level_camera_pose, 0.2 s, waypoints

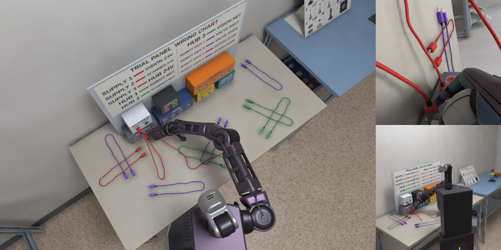R -179 1278 485, -32 81 50, -84 1 -55, 3, tips 14 28 104, 13 49 105, 5 37 53, -8 36 47, -19 35 43. Base. Camera 1322, -1 92 38, 100 1 0
R455819371468581550416501445003t500500500i500500500m500500500r500500500l500500500 B500500500

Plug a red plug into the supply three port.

R455819372469581549416501445000t501512496i502489496l501499501
